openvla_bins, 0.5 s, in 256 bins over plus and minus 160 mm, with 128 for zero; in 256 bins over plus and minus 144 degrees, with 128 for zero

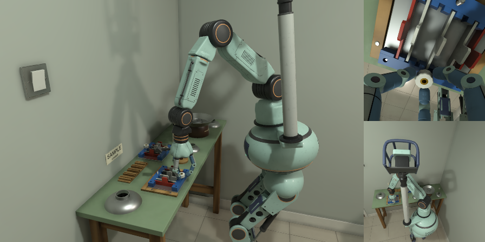R -1 220 1136, 2 95 32, 45 -30 84, 30, tips 0 -23 147, 20 12 147, -20 12 146. Base. Camera 634, -2 -94 -33

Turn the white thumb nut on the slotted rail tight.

127 127 128 127 76 110 56 128 127 128 128 128 128 128 128 128 128 128 128
